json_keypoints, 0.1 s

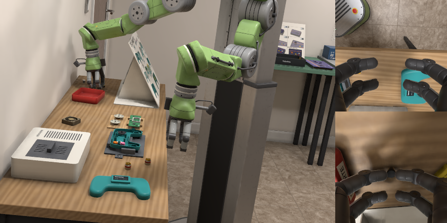R 195 -562 812, -16 14 -98, -66 -75 0, 10, tips 18 -12 130, 18 14 131, -18 13 131, -18 -14 131. L 428 305 904, 5 -4 -100, 58 81 0, 38, tips 18 27 131, 18 -27 130, -18 -27 130, -18 27 130. Base. Camera 1200 1224 1380, -59 -75 -30, -80 59 11
{"right": {"points": [213.8, -578.4, 929.5, 204.6, -550.8, 812.2, 184.7, -573.2, 812.3], "thumb": [18.4, -12.3, 130.5], "index": [18.4, 13.6, 130.7], "middle": [-18.4, 13.3, 130.8], "ring": [-18.4, -13.8, 130.5]}, "left": {"points": [421.7, 309.7, 1024.2, 444.6, 328.2, 904.4, 411.1, 281.3, 904.6], "thumb": [18.4, 26.9, 130.7], "index": [18.4, -26.7, 130.4], "middle": [-18.4, -26.7, 130.4], "ring": [-18.4, 26.7, 130.4]}, "base": [0.0, 0.0, 0.000]}

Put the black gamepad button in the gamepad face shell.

{"right": {"points": [213.9, -578.5, 929.5, 202.4, -553.4, 812.1, 187.1, -570.6, 812.2], "thumb": [18.4, -10.2, 130.5], "index": [18.4, 8.6, 130.7], "middle": [-18.4, 8.3, 130.8], "ring": [-18.4, -8.8, 130.5]}, "left": {"points": [421.8, 309.7, 1024.2, 444.7, 328.2, 904.4, 411.2, 281.2, 904.6], "thumb": [18.4, 26.7, 130.6], "index": [18.4, -26.9, 130.5], "middle": [-18.4, -26.9, 130.5], "ring": [-18.4, 26.9, 130.5]}, "base": [0.1, 0.0, 0.000]}
